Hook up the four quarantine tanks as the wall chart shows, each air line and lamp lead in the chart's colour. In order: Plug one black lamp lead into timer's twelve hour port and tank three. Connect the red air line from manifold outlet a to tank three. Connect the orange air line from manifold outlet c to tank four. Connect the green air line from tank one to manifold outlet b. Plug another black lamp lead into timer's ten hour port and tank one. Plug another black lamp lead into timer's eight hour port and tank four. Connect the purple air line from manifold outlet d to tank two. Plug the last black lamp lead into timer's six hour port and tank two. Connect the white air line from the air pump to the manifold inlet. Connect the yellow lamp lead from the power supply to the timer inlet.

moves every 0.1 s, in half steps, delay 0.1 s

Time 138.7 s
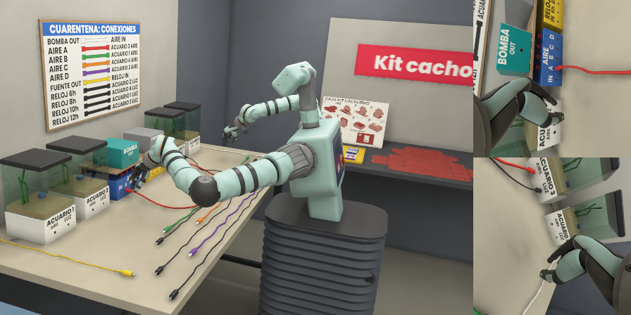C517 R504647781510592537403500525009t513524604i513554605m506536562e594585765 L420647606469590469565496424009t512476604i513446606m505463562e487618541

R512508518500510500500 L503504466507466498500
R510506515499510502500 L502506468507468498500
R511506513499510502500 L504508470504472499500
R510504511500508500500 L502506476504478501500
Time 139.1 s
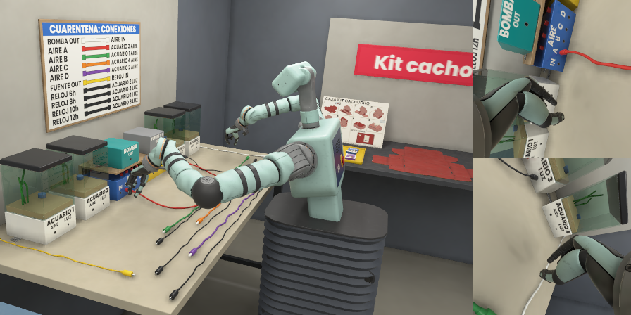C517 R507649784512593535405500532009t513524604i513554605m506536562e595586765 L421649599478592467581499441009t512476604i513446606m505463562e489617538

R508504510500506500500 L503504480504480501500
R506502508500504500500 L502504484502484499500
R505500505 L501502488502488499500
R503500503500502500500 L503500490502492501500
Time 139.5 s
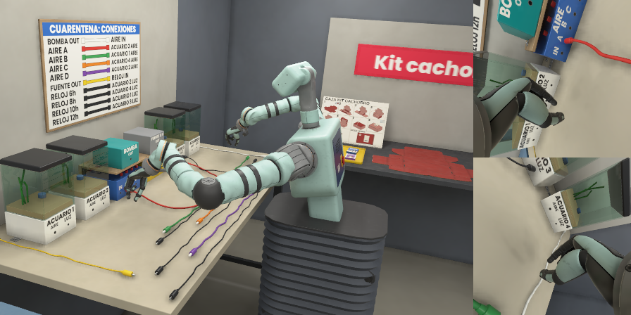C517 R508651786513593535406500535009t513524604i513554605m506536562e595586765 L421650596482593467588500452009t512476604i513446606m505463562e489618537

hold
R502496499502502501500 L503498497500498500500
hold
R502496501500500500500
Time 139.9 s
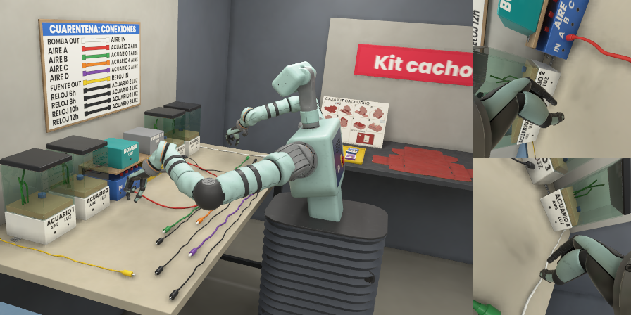C517 R508651787514593535407500537009t513524604i513554605m506536562e595586765 L421651595483593467589500454009t512476604i513446606m505463562e490618537

hold
hold
hold
B494498500
B483493500
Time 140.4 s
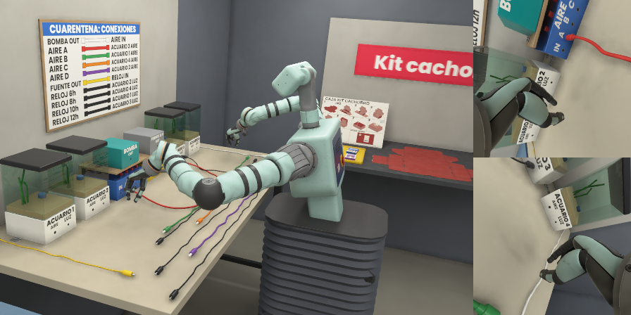C517 R508651787514593535407500537009t513524604i513554605m506536562e596586765 L421651595483593467589500454009t512476604i513446606m505463562e491618537

B471488500
B461484500
B453480500
B447478499
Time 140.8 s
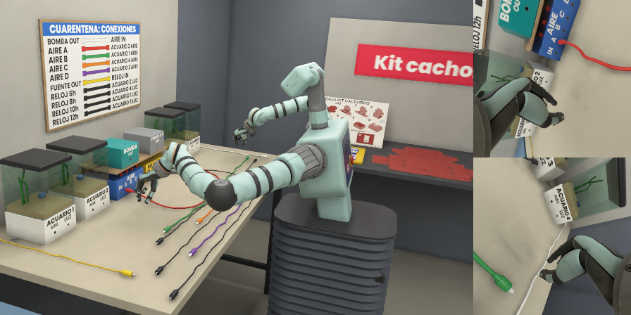C517 R524650787514593535407500537009t513524604i513554605m506536562e614586766 L437650596483593467589500454009t512476604i513446606m505463562e509617538

B444477499
B443476500
B445477500
B451480499
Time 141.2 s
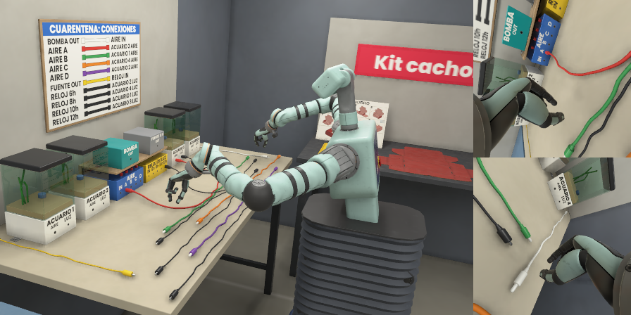C517 R551651789514593535407500537009t513524604i513554605m506536562e640586767 L464650598483593467589500454009t512476604i513446606m505463562e535618540

R499498498 B458483499
B468486500
B479491500
hold
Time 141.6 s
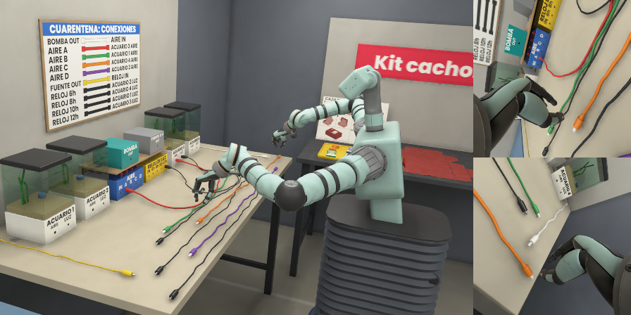C517 R568651791513593535407500537009t513524604i513554605m506536562e654586768 L481650599482593467589500454009t512476604i513446606m505463562e549618541

hold
hold
hold
hold
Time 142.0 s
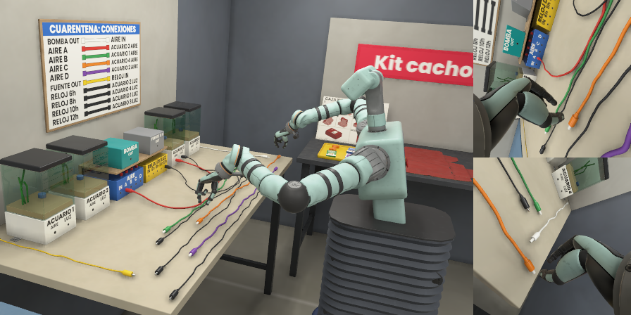C517 R569651790514593535407500537009t513524604i513554605m506536562e657586768 L482651599483593467589500454009t512476604i513446606m505463562e551618541

hold
hold
hold
hold
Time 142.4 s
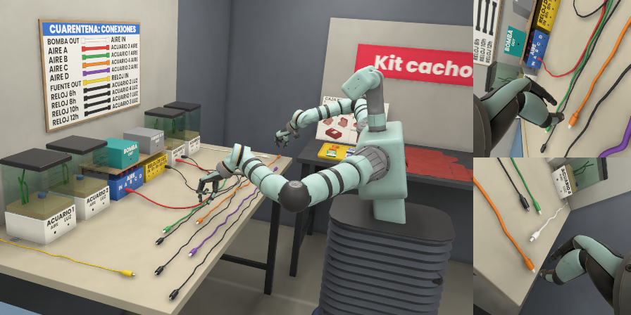C517 R570651791514593535407500537009t513524604i513554605m506536562e657586768 L483650599482593467589500454009t512476604i513446606m505463562e551618541

hold
hold
hold
R502496499
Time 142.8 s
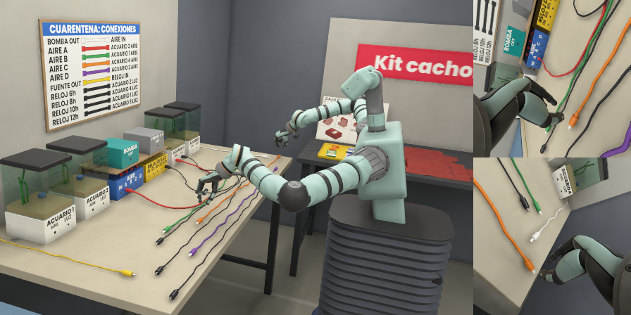C517 R570651790514593535407500537009t513524604i513554605m506536562e657586768 L483650599483593467589500454009t512476604i513446606m505463562e551618541

hold
R501500498502500499500 L502500499498500501500
R499502496505500497500 L503502497495498503500
R497508495511498497500 L502508494490498506500
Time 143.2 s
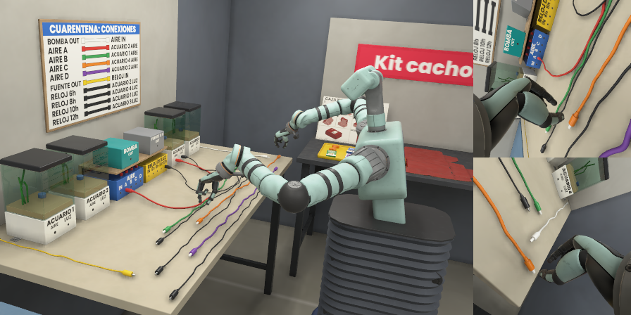C517 R570651790515592537407500537009t513524604i513554605m506536562e656586768 L483651599482592465589500454009t512476604i513446606m505463562e551618541

R494514492516498496500 L502516494486498507500
R494518492518498494500 L500518494483496508500
R494520492519498493500 L500518494483494510500
R496518493519498493500 L502518494483496510500
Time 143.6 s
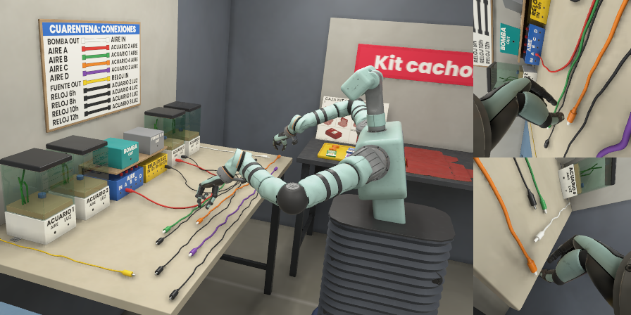C517 R568655790518586548406500535009t513524604i513554605m506536562e651590769 L482655597478586454590500457009t512476604i513446606m505463562e550621543

R498516493518498494500 L503518497483496508500
R498514493516498494500 L501516496486496507500
R497514495514498495500 L501514496486498505500
R499514496512498495500 L503512497488498505500
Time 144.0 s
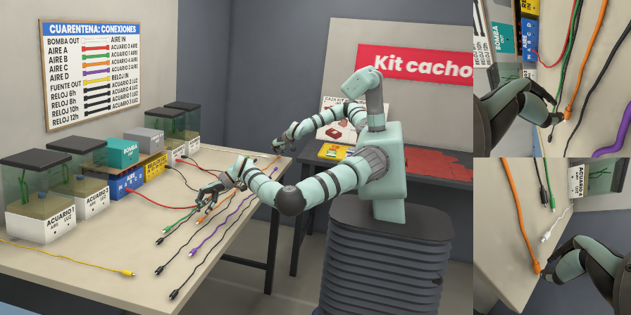C517 R567659789521578559406500534009t513524604i513554605m506536562e647593770 L482659596475579443591500459009t512476604i513446606m505463562e549624546

R499512496511500497500 L502512499490498506500
R499514496507500498500 L502514499493498504500
R501518496 L501518496
R501516498502500501500 L501516496
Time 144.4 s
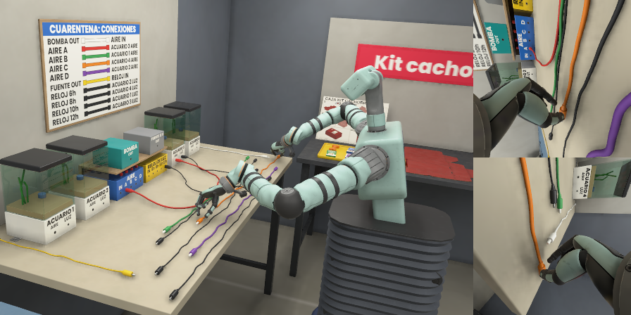C517 R567663788522575563406500533009t513524604i513554605m506536562e644596770 L482663596473574439592500460009t512476604i513446606m505463562e549626547

R501512498t500501500i500498500 L503512497t500499500i500502500
R502506499t500502500 L502508499i500503499
R502502499t501506498i501493498m500500499 L501504498t501494499i501507498m500500499
Rt501500500i500499500m499500500 Lt500498500i500501500m500500501
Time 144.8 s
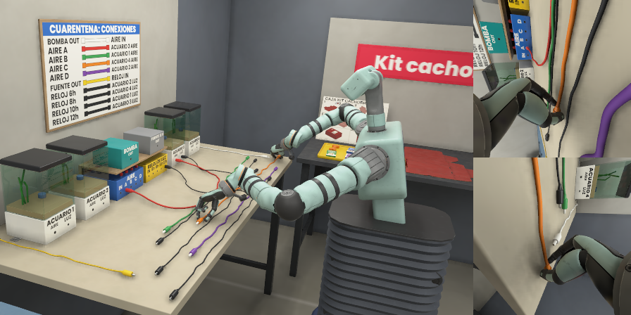C517 R567665788522574563406500533006t512526604i513552605m506536562e643597770 L482666596473575439592500460006t512474604i513449605m505463562e550627547

Rt501504499i501496499 L502498501t500498500i500502500m500501500
Rt501507498i501493498m500500498 L502498501t501494498i501506498m500500498
Rt501511497i502489496 Lt501496499i501505499m500500497
Rm500500497 Lm500500497
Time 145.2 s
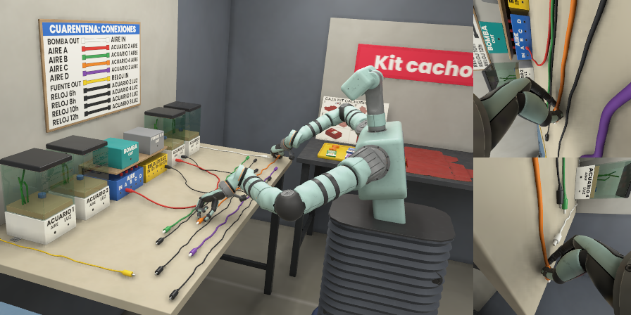C517 R567666788522574563406500533000t513531603i514548604m505537560e643597770 L482666596473575439592500460000t513471603i514452604m505463560e550627547

Rm500500497 Lt500497499i500503499m500500497
Rt501508498i502491497 Lt500496499i500504499
Rm500500497 Lt500497499m500500497
Ri502490497
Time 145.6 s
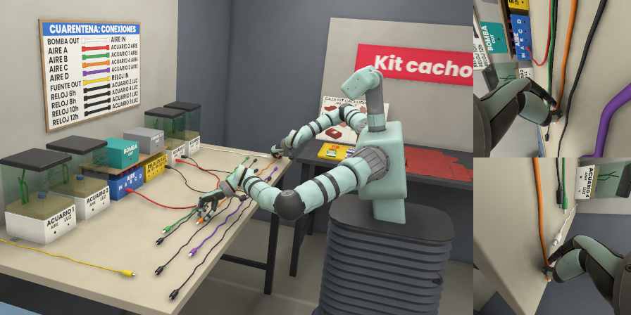C517 R567665788522574563406500533000t513532603i514548604m505537557e643597770 L482666596473575439592500460000t513470603i514453604m505463557e550627547

Rm500500497 Lm500500497
R501494498t500509497i501489496 L502490501
R501484498i501489496m500500498 L502478501t501496499i501504498m500499498
R501462496t500508498i501491497m500501498 L506456502498498499500t500497500i500503499
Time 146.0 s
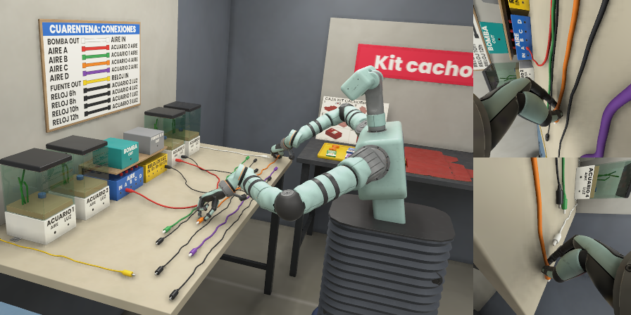C517 R567664788522574563406500533000t513532603i514547604m505537555e644597770 L482664596473575439592500460000t513471603i514453604m505463555e549627547

R500444494502500499500t500504499i501495498 L512436503
R498428491t500503499i501496499 L518416503498496501500e489468503
R499412489504500499500 L527406499497494503500t501495499i501505499e487462503
R501414490504500499500m500500501 L538410496496494501500t501493498i501507498
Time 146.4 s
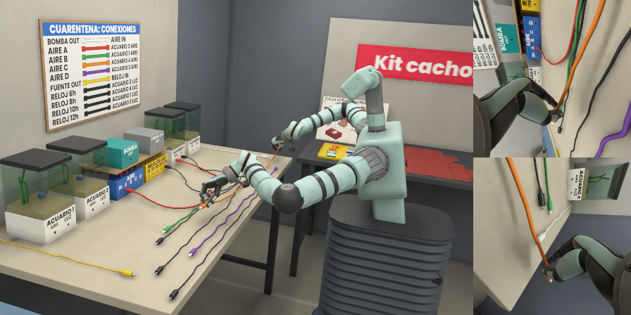C517 R566649787523573565406500533000t513531604i514548605m505538553e646591769 L486647596474573437593501463000t513471604i514453605m505462554e548620547

R500422494504500499500t500505499i500494498 L546420490496494501500t501492497i502508497
R497434495t500504499i500495498 L547440488496494501500t501490497i502510497m500500499
R499446496502500499500 L543458485t501489496i502511496
R501462498502500499500 L534474488498496499500t501488496
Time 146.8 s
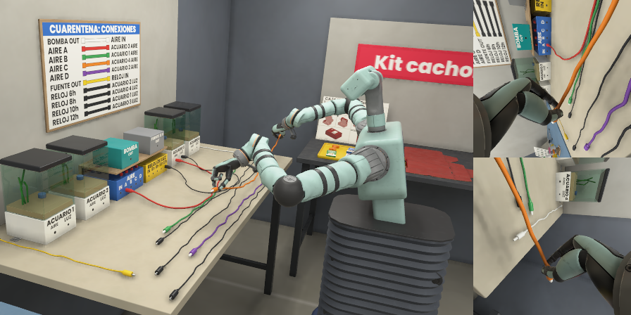C517 R566635786523571566406500533000t513531604i513548605m505538554e648587769 L495634594475571434594500465000t513470604i515454605m505462553e548614544

R501476498i501495499 L523484492498496499500i501511495
R502488499m500500501 L514492495t501489497i501510496
R502494499e494494498 Lt500493498i500506498
Lt500495499i500504499
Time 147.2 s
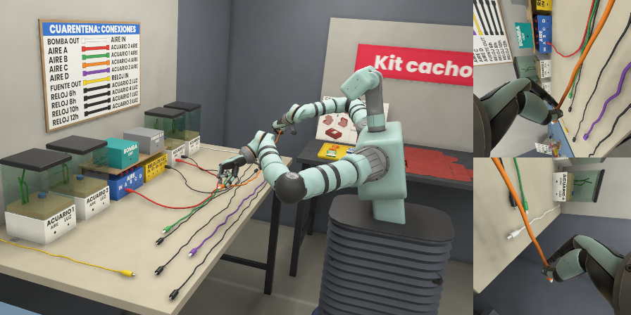C517 R566632786523571567406500533000t513531604i514548605m505538555e648586768 L498632593477571433594500467000t513470604i514454605m505462553e548612543

Lm500500501
hold
Lt501494498i501506498
hold
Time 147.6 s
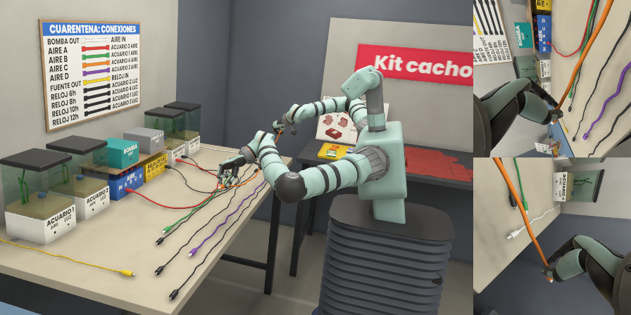C517 R566632786523571567406500533000t513530604i514547605m505538555e648585768 L498632593477571433594500467000t513471604i514454605m505462554e548612543

hold
hold
hold
hold
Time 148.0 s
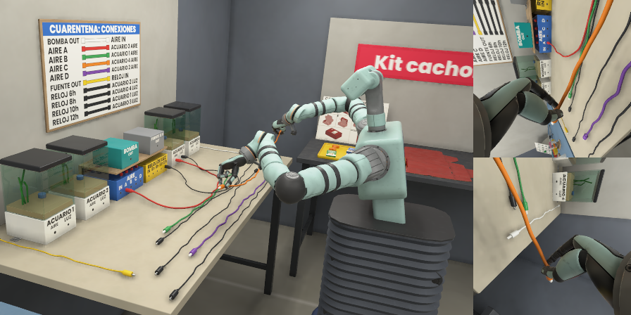C517 R566632786523571567406500533000t513530604i514547605m505538555e648585768 L498632593477571433594500467000t513471604i514454605m505462554e548612543

B504499500
B513498500
R498500501 B525497500
B536496500
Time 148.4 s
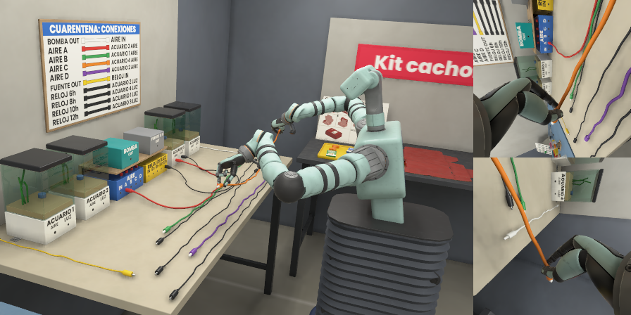C517 R561631788523571567406499533000t513530604i514547605m505538555e642586771 L494632595476571434594500467000t513471604i514454605m505462554e543612546

B545495500
B552493500
B555493500
B556493500
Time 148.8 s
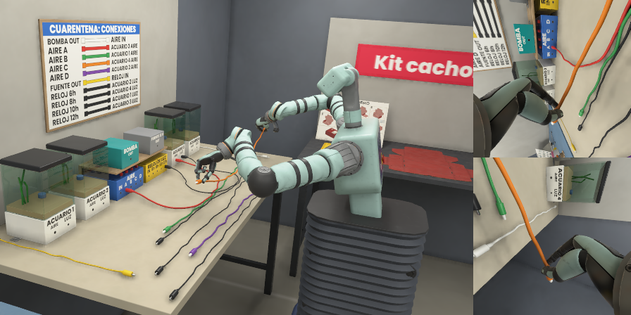C517 R540633798523571567406500533000t513530604i514547605m505538555e623586781 L473633606477571433594500467000t513471604i514454605m505462554e523612556

B555493500
B550494500
B543495500
B534496500
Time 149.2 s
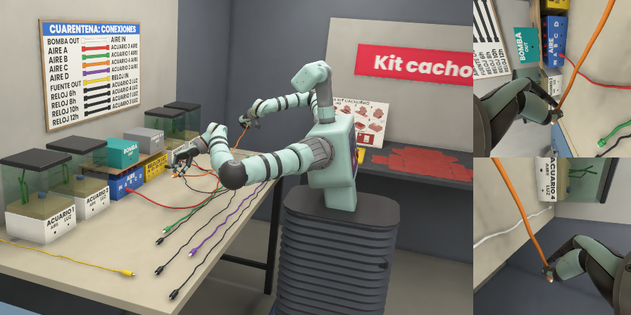C517 R520633808523571566406500533000t513530604i514547605m505538555e603585791 L453633616477571433594499467000t513471604i514454605m505462554e503612566

B524497500
B512498500
hold
hold
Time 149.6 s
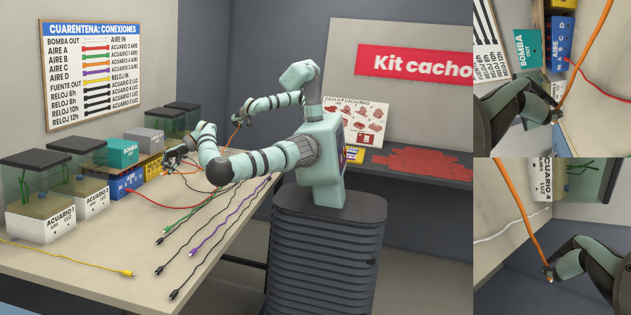C517 R514632811523571566406500533000t513530604i514547605m505538555e598585794 L447632619477571433594500467000t513471604i514454605m505462554e497611569

hold
hold
hold
hold
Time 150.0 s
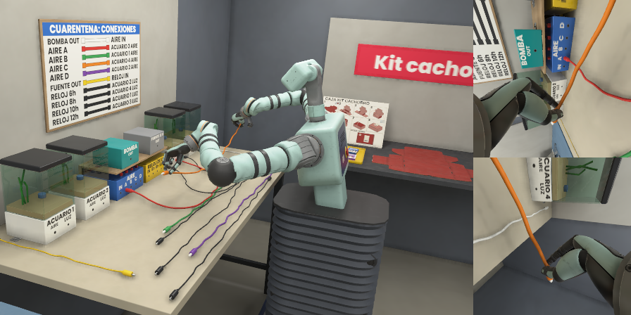C517 R514632811523571567406500533000t513530604i514547605m505538555e597586794 L447633619477571433594500467000t513471604i514454605m505462554e497612569

hold
hold
hold
hold
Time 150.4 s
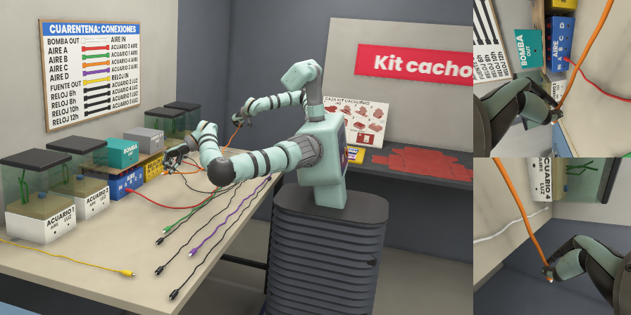C517 R515632811523571567406500533000t513530604i514547605m505538555e597585794 L448632618477571433594500467000t513471604i514454605m505462554e497612569

R495504495 L498506506
R487512488 L495514511
R473524476 L487526524
R460534464 L480538536500502500500
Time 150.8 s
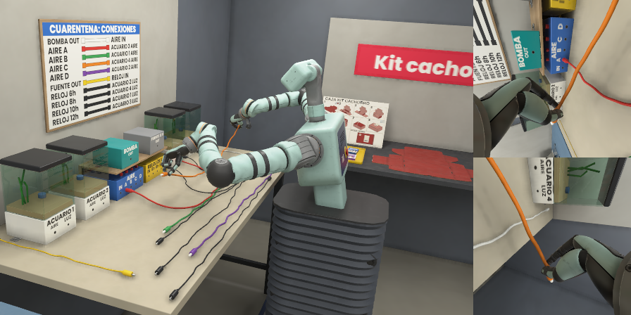C517 R511636808523571566406500533000t513530604i514547605m505538555e593588794 L446636622477571433594500467000t513471604i514454605m505462554e496615572

R450538454500492500500 L478540542500512500500t501493498m500500501
R446534448500484500500 L482534543501522498500t501491498i501507498
R460522456499474498500t500505499 L489522534501528496500t501490497i502509497m500500499
R476512467497466497500 L496512524501534496500t501489497i502510496
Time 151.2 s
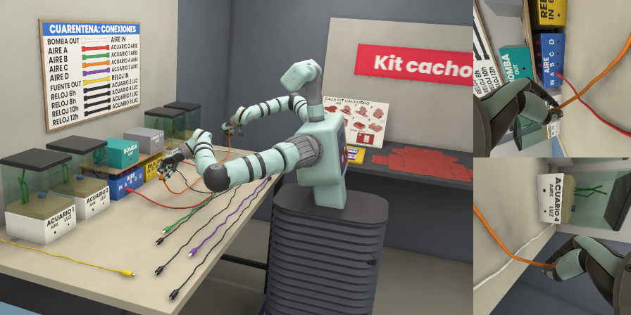C517 R500644799517571569402502522000t513530604i514547605m505538555e582593793 L441644631470571437589497455000t513470604i514454605m505462554e495620577

R483508473497464497500i500495498 L499506520501538498500t501487496i502512495
R483506477499464498500t501506498i501493498 L497506518501536498500t501486495i502513494
R483506477499462498500t501508497i502491497m500500499 L493506517499536496500i502513495
R481508476499462498500t501509497i502490497 L493506519499536496500
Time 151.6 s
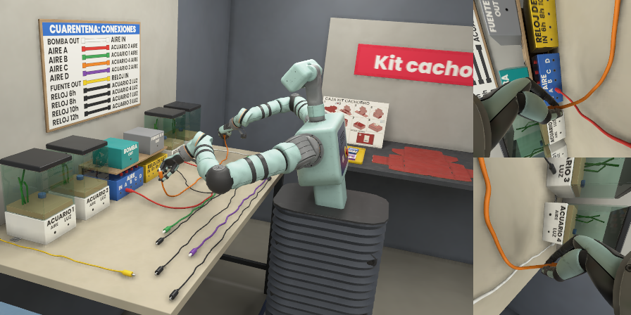C517 R495646793499572570400504494000t513531604i514547605m505538555e584593794 L439646635455572447573495432000t513469604i515454605m505462553e497619572

R481506476499464496500i501491497m500500498 L495506519499536496500
R483504477499464496500t501510497i501490496 L497506518499536496500t501489496i501511495
R483504477499462498500t501512496i502489495e502496501 L495504517499534498500t501487496i501512495
R483504477499462498500t501510497i502490496e496494499 L495504519499534498500t501487495i502513494e504494493
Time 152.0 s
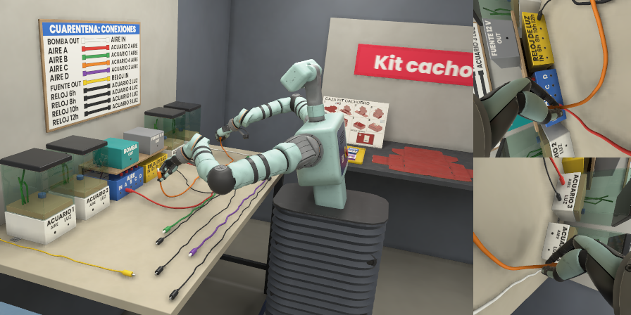C517 R490648788482572567406508466000t513531604i514547605m505538553e585593794 L437648640445572459552492415000t513469604i514454605m505462553e498619569

R483502479499464496500t501511496i502488495 L495504519499536496500t501488496i502512496
R483500479499464496500t501512496i501487495 L497500518499536498500t501490496i502510496
R484504475499464496500 L499506518497534497500t501488496i502512495
R482502474501464496500 L495504519497534497500t501489497i502511496
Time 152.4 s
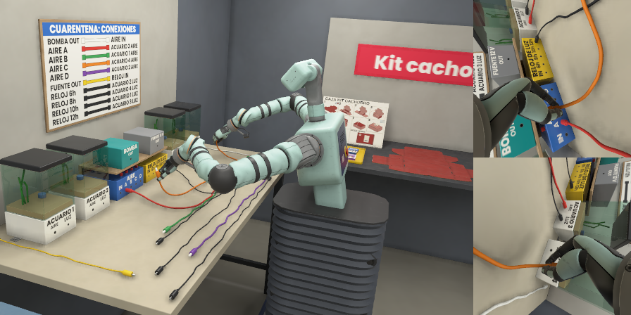C517 R486649784469573560417510445000t513531604i513547605m505538553e585592794 L436649645438573472531489405000t513469604i514455605m505462553e499617568

R481502476503464497500 L493508519497536497500t500494498i500507498
R483502479501462496500 L492510514497536497500i500507498
R482506481501462496500 L491510510499536498500t501492498i501509497
R481510485503464497500 L490512508498534499500t501490497i502510496
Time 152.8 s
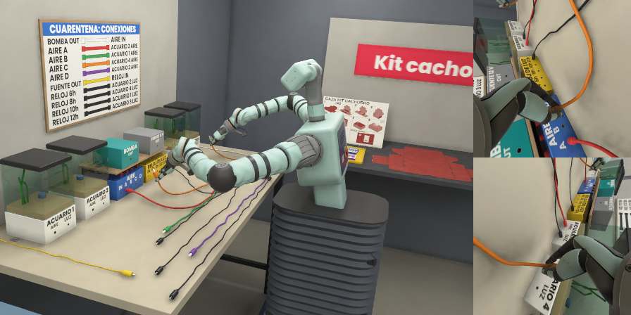C517 R480651778454574549439514422000t513532604i513547605m505538553e581592793 L434652649434574489500486401000t513470604i514455606m505462553e498616569

R482514489503468497500 L490512508496530499500t501488496i502511495
R483516493502470499500 L492512506496528499500t500493498i501507498
R484516498502472501500 L493512504498524499500i501506498
R486516498502476499500 L491512504498520499500m500500501
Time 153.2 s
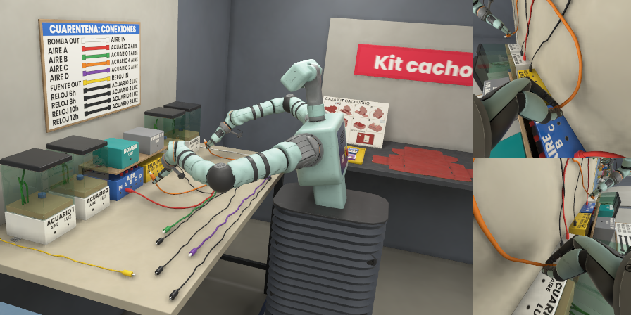C517 R476655777445574538459516410000t513532604i513547605m505538553e577596792 L431656651433575502479484403000t513469604i514454606m505462553e497617570

R485520500502484499500 L491514504498516501500
R483522502502490501500 L491516504499510502500
R487518501 L493514502500506500500
R494510500 L496508501
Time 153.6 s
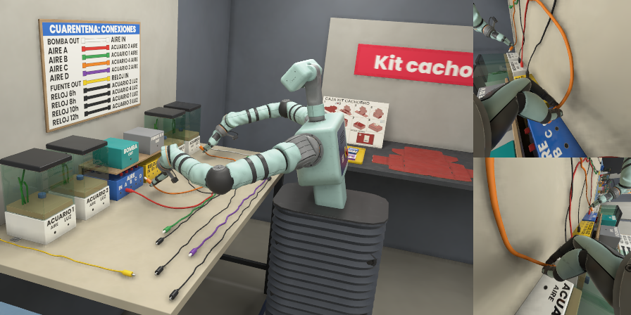C517 R472660777442574534468517407000t513532604i513547605m505538553e573602791 L429660652434575507471483406000t513469604i514454606m505462554e497620573

R500502500500500500500t501510497i502489496 L498502499
Rt501506498i501493498
Rt501505498i501494498m500500501
hold
